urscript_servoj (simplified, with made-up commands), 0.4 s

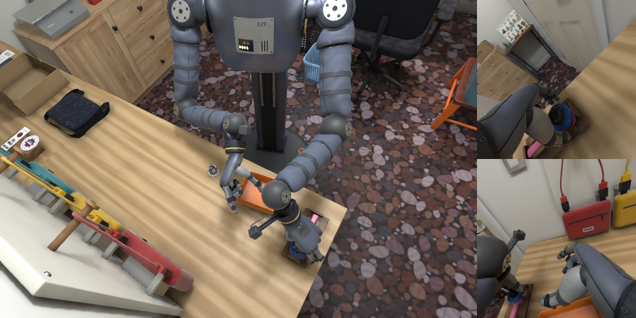R joints 29 8 -52 107 -16 -73 114, 570 61 140, 50 65 -58, 80 -61 0, 57, tips 15 -2 124, 15 96 126, 6 44 74, -10 40 66, -22 39 60. L joints 45 12 -35 71 -5 -100 79, 652 226 42, 0 0 -100, -52 -85 0, 67, tips 15 -6 124, 24 -88 125, 6 -88 125, -10 -41 62, -22 -40 56. Torso joints 716. Base. Camera 866 192 871, -49 -22 -84, -23 97 -12
right: servoj([0.5059, 0.1361, -0.9013, 1.8710, -0.2753, -1.2826, 1.9824])
right: rq_move(104)
right: set_thumb([0.015, -0.002, 0.124])
right: set_index([0.015, 0.096, 0.126])
right: set_middle([0.006, 0.044, 0.074])
right: set_ring([-0.010, 0.040, 0.066])
right: set_little([-0.022, 0.039, 0.060])
left: servoj([0.7879, 0.2061, -0.6120, 1.2355, -0.0818, -1.7377, 1.3837])
left: rq_move(77)
left: set_thumb([0.015, -0.006, 0.124])
left: set_index([0.024, -0.088, 0.125])
left: set_middle([0.006, -0.088, 0.125])
left: set_ring([-0.010, -0.041, 0.062])
left: set_little([-0.022, -0.040, 0.056])
set_torso([0.716])
set_base([0.000, 0.000, 0.0000])

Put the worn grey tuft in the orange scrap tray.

right: servoj([0.5062, 0.1357, -0.9012, 1.8709, -0.2756, -1.2836, 1.9823])
right: rq_move(103)
right: set_thumb([0.015, -0.003, 0.125])
right: set_little([-0.021, 0.039, 0.060])
left: servoj([0.6996, 0.4745, -0.6400, 1.4718, 0.3597, -1.2988, 0.6710])
left: rq_move(76)
left: set_index([0.024, -0.087, 0.125])
left: set_ring([-0.010, -0.041, 0.066])
left: set_little([-0.022, -0.040, 0.058])
set_base([0.000, 0.000, -0.0003])
